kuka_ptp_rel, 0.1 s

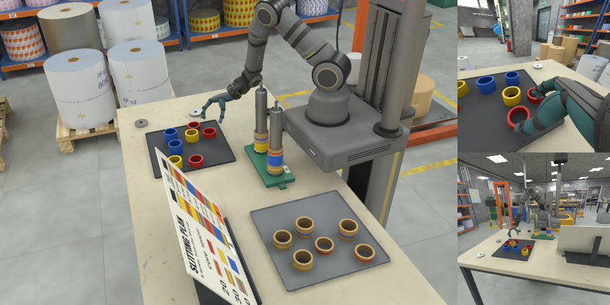R joints 47 43 -17 121 116 53 -98, 375 -290 847, 51 42 -75, 63 -78 0, 64, tips 13 1 105, 17 78 105, 4 77 105. Torso joints 571. Base. Camera 740 984 1646, -25 -77 -59, -93 35 -5

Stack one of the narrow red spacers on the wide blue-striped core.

PTP_REL {A1 -0.05, A2 0.36, A3 0.13, A4 -0.17, A5 0.33, A6 0.01, A7 -0.22}
